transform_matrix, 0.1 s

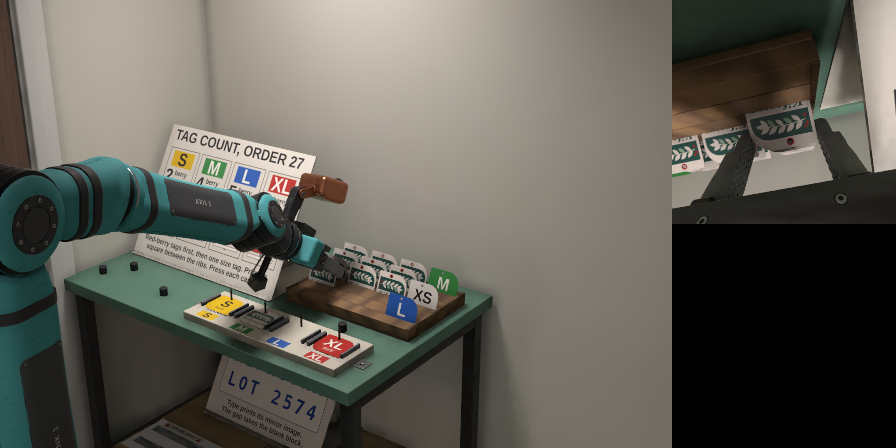R 697 202 54, 76 14 -63, -18 98 0, 60. Camera -355 -1072 786, 60 71 -37, 76 -65 -2
matrix: -0.621 -0.183 0.762 0.697 -0.114 0.983 0.143 0.202 -0.776 0.002 -0.631 0.054; gripper: 0.060

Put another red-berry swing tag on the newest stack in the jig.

matrix: -0.621 -0.183 0.762 0.699 -0.114 0.983 0.142 0.203 -0.775 0.001 -0.632 0.061; gripper: 0.057
